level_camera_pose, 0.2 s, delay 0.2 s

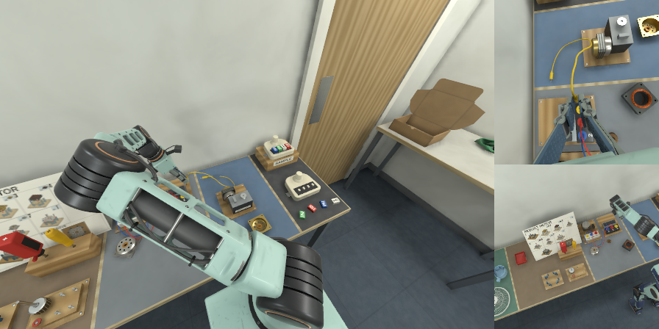R -293 606 526, 27 95 18, 56 -1 -83, 10. Base. Camera 758, 0 70 72, 100 0 0
R427652381527595518556499417010 B500500500

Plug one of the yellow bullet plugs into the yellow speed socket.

R417661376548581534558500419000
